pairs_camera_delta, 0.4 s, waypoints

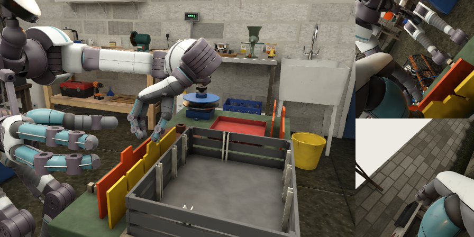R -118 22 408, 100 0 4, 4 21 -98, 119, tips 21 -14 152, 30 130 154, 6 130 155. L -81 42 777, -19 98 -5, 93 17 -33, 18, tips 21 -40 153, 34 -78 155, 9 -78 154. Base. Camera 1232, 1 -94 -33

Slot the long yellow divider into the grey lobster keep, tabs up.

R: position x=+0 y=+0 z=+0 thumb thumb_x=+0 thumb_y=+0 thumb_z=+0 index index_x=+0 index_y=+0 index_z=+0 | L: position x=-1 y=+29 z=+10 rotation rx=+0.1 ry=-0.5 rz=-0.1 grip=-8 thumb thumb_x=+0 thumb_y=+0 thumb_z=+0 index index_x=+0 index_y=+8 index_z=+0 middle middle_x=+0 middle_y=+8 middle_z=+0
